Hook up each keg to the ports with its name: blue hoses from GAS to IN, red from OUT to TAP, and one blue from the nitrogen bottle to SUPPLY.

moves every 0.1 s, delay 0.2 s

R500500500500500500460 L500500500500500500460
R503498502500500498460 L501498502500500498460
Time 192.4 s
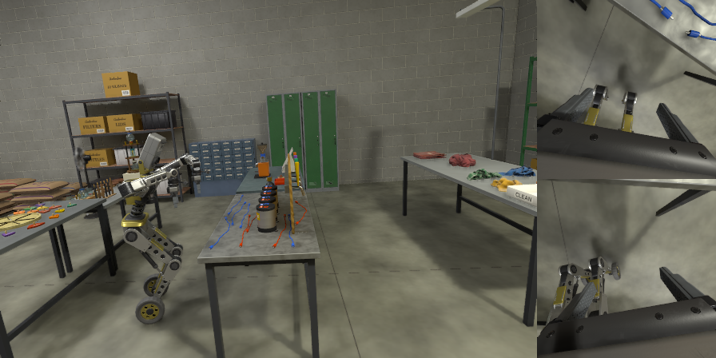C513 R335645739500600500523500403110e281603692 L350648832500600500524500403110e315591895

R508494504500501496460 L502494506500501496460
R515489507501502493466 L503489511501502493463
R520486509501503490500 L505485515501503490500
R521485510501503489500e521513501 L505483516501503489500
R521486510501502490500e522515501 L505484516501503490500
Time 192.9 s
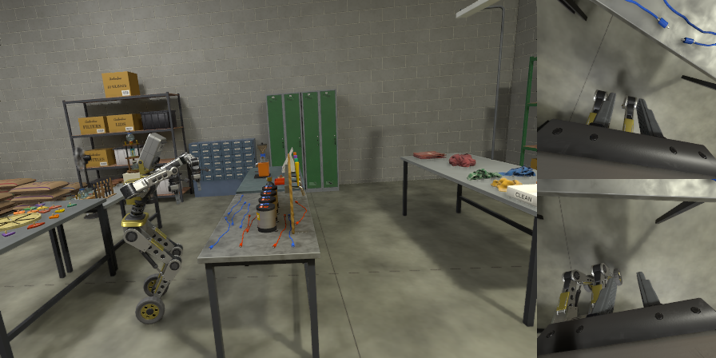C513 R341641741510599501521499402036e286607692 L352643836511599501521499402037e312588899

R521487509501502490500e518509502 L505485515501502490500
R522485510501504489500e506487503 L506483516501502489500
R528478514501504485500 L507478521501504486500
R534474517501504482500 L508473525501505483500
R536473517502504482500 L508472526502504482500
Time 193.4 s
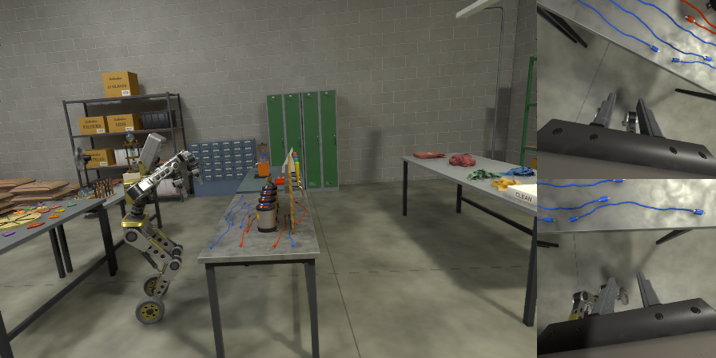C513 R353632748532595502514497401036e292602694 L355633846533595502515497401037e303583909

R536473516502504482500 L508472525502504482500
R535472516502504481500 L508472525502505483500
R534472517502504481500 L508472526502505483500
R533473516502504482500 L507472524502504483500e475502522
R531475514502504484500 L506474522501504484500e476503520
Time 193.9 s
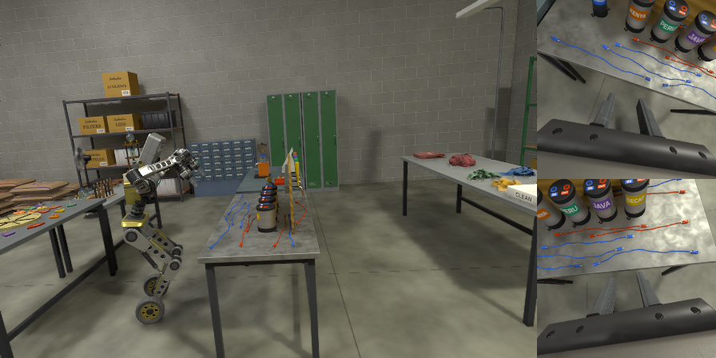C513 R371618756560580501506497400036e292587700 L359619859560580501506497400037e293582920

R527478511501504486500 L505478519501503486500
R522481509501503488500 L505482516501502489500
R516486507501502490500 L504486512501502492500
R511491504501501493500 L502490508501502494500
R505495502 L501495504
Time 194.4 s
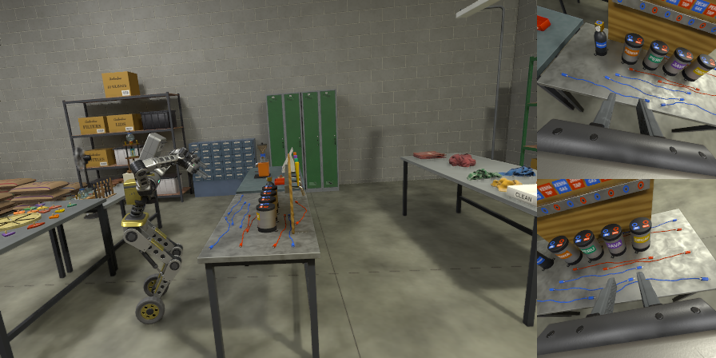C513 R386606764579561498498500400036e296574709 L362606870579561499498500400037e280585931

hold
hold
hold
R500499500 L500499500
R500493500e501493500 L500493500e499492500
R500484500e501484500 L500484500e499483500
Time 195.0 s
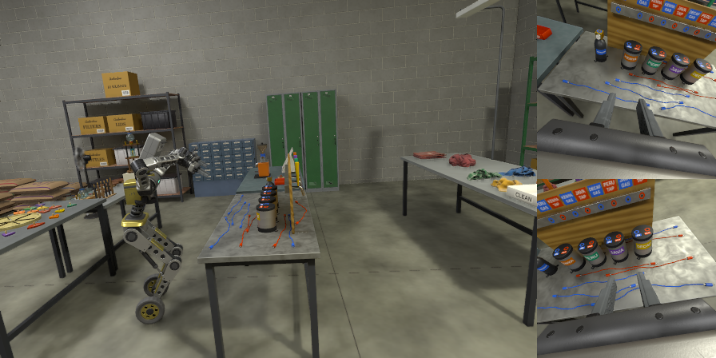C513 R387605764581559499498500400036e297574710 L362605871581559498498501400037e279586932

R500478500e500478501 L499478500e500479500
R500477500e500478501 L500477500e500479500
R500479500e500479500 L500479500e500480500
R500485500e501482499 L500485500e500482501
R500493500 L500493500e500490501
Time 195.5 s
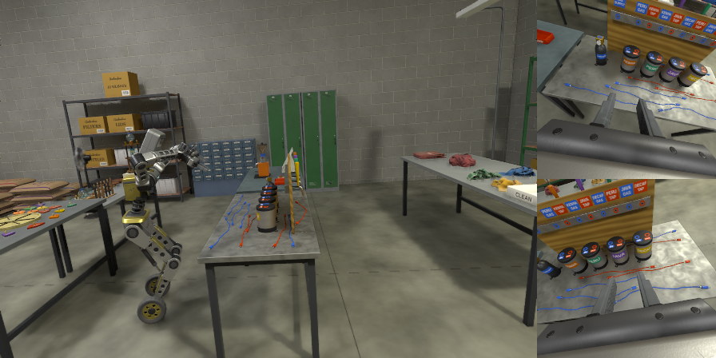C513 R387593765581559499498500400036e297563710 L362593871581559498497501400037e279575932

hold
hold
hold
hold
hold
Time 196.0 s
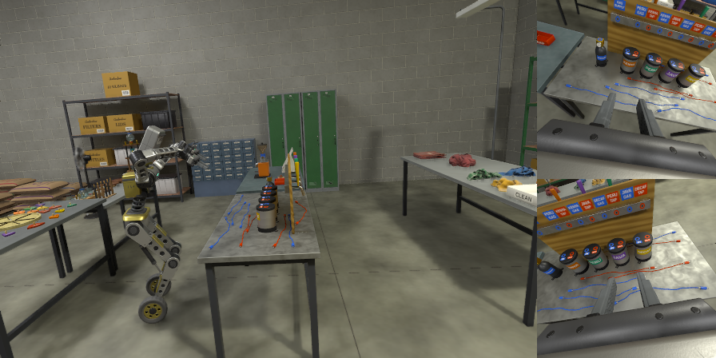C513 R387592765581559499498500400036e297561710 L362591871581559498498501400037e279572932

B505500495
B515500485
B527499474
R502502499 L503502499 B538499463
B547498454
R500501499500501500500 B554497447
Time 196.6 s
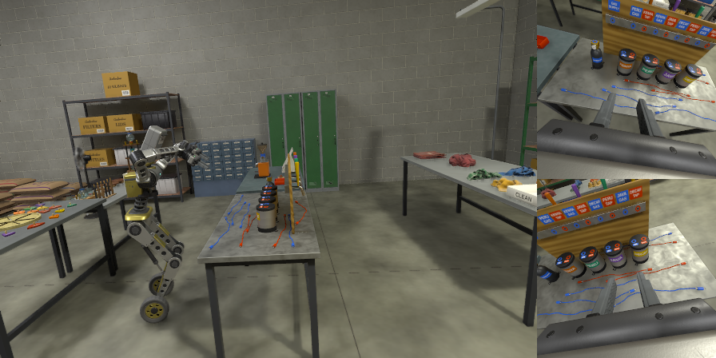C513 R392591759581559494493500400036e299561709 L373591867581559494492501400037e298572932

B559497441
R501500499 L501500499 B562497437
B564496436
B564496437
B561496439
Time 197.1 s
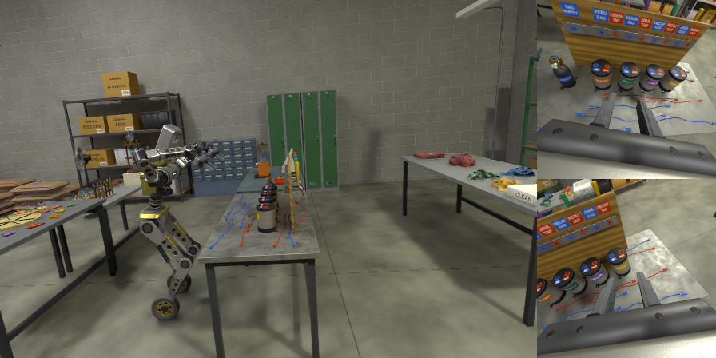C513 R407591733577559476470500405036e306561704 L413592843577559476470500405037e356572922

B556497444
B550498450
B542498458
B532499468
L498499501 B521499479
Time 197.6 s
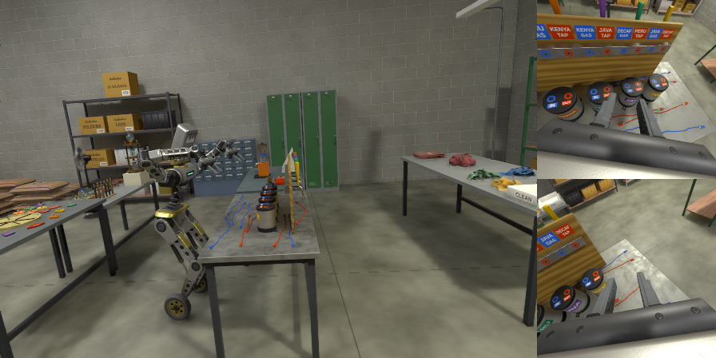C513 R417592707571559461452500412036e311561700 L444592813571559461452501412037e398572905

R499499502 B510500490
R500499502 L499499502
hold
hold
hold
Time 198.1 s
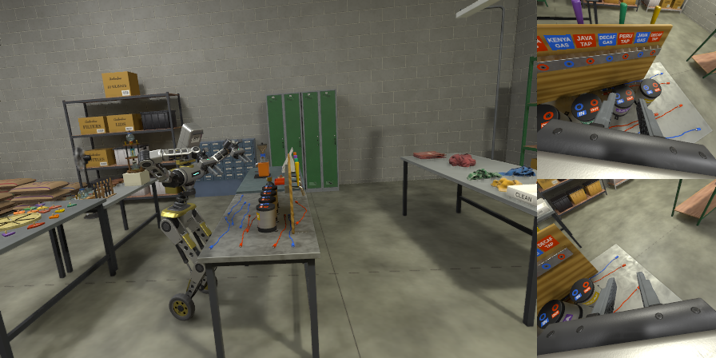C513 R419591698568559456446500416036e313560698 L453591802568559456446501416037e414572897

hold
hold
R498504499 L500502503500498500500
R497509498 L500505506499495501500
R495514496 L500508509499493502500
R494518495 L500512512499491502500
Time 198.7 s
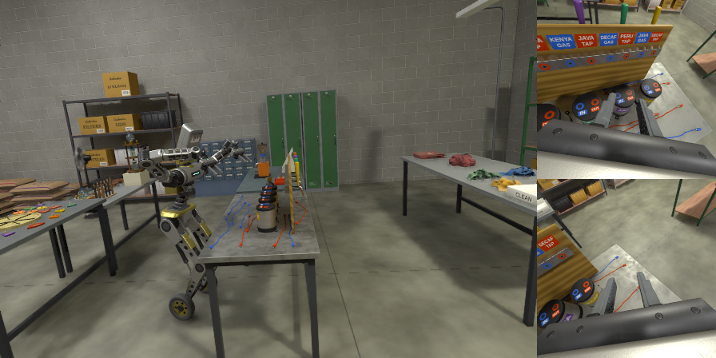C513 R418593697568559456446500416036e313561698 L453592803569559458448500415037e414572897

R492523494 L499515515499488502500
R490528492 L500517518498485503500
R488532491 L499519520498483504500
R487536490 L499521522498482504500
R486538489 L499522522498482504500
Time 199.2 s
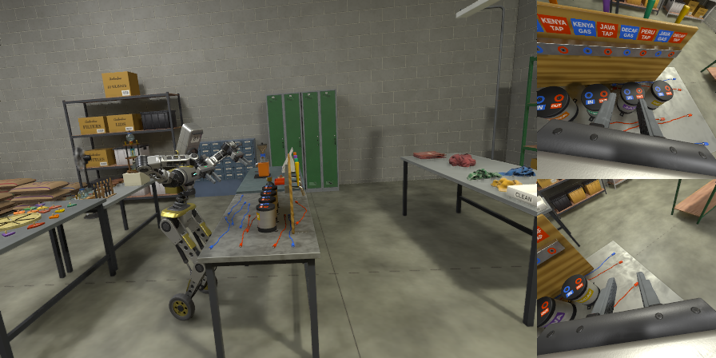C513 R415603694568558456446500416036e310568694 L453599810573561470465496406037e414573898

R486539489 L499521522499482504500
R487537491e488539492 L498520521499483504500
R489535493e489514500 L498519519498485504500
R490536495e491501503 L498519520498484504500
R490540497e495502501 L498521522498483504500e501501499
